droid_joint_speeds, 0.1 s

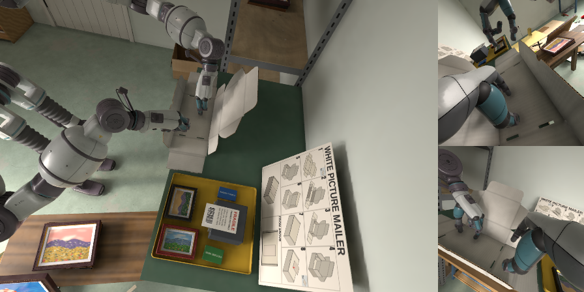R joints 47 36 -32 125 24 -67 46, 682 -77 961, 26 31 -91, 94 12 31, 33, tips 21 21 153, 21 95 154, 9 54 93. L joints 81 41 -64 86 94 -66 -51, 745 124 873, 0 0 -100, -9 100 0, 33, tips 21 -21 153, 21 -95 154, 9 -54 92. Torso joints 479. Base. Camera 819 -557 1692, 4 51 -86, 98 14 12

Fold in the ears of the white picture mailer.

[0.03, 0.17, 0.16, -0.61, 0.96, 0.41, -0.39, 0.73, 0.000, 0.000, 0.000, 0.000, 0.000, 0.000, 0.000, 0.000, 0.000, 0.00, 0.01, 0.00, 0.01, 0.00, 0.00, 0.00, 0.87, 0.000, 0.000, 0.000, 0.000, 0.000, 0.000, 0.000, -0.004, -0.010, 0.000, 0.000, 0.000, 0.00]
